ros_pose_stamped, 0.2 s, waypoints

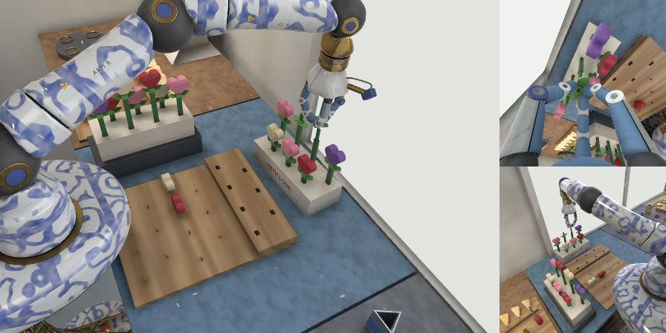R 672 -49 212, -1 6 -100, -100 7 2, 10, tips 0 -19 146, 5 5 146, -10 7 144. Base. Camera 129 -568 792, 40 58 -71, 84 -54 4
pose: {position: {x: 0.6724, y: -0.0489, z: 0.2123}, orientation: {x: -0.682, y: 0.731, z: 0.024, w: 0.015}}
gripper: {position: 0.0098}
thumb: {thumb_x: 0.0000, thumb_y: -0.0189, thumb_z: 0.1460}
index: {index_x: 0.0051, index_y: 0.0051, index_z: 0.1463}
middle: {middle_x: -0.0105, middle_y: 0.0071, middle_z: 0.1444}
base: {forward: 0.0000, left: 0.0000, turn_left: 0.000}

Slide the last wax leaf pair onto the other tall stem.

pose: {position: {x: 0.6730, y: -0.0509, z: 0.2078}, orientation: {x: -0.670, y: 0.740, z: 0.045, w: 0.028}}
gripper: {position: 0.0000}
thumb: {thumb_x: 0.0000, thumb_y: -0.0145, thumb_z: 0.1447}
index: {index_x: 0.0040, index_y: 0.0016, index_z: 0.1450}
middle: {middle_x: -0.0099, middle_y: 0.0057, middle_z: 0.1441}
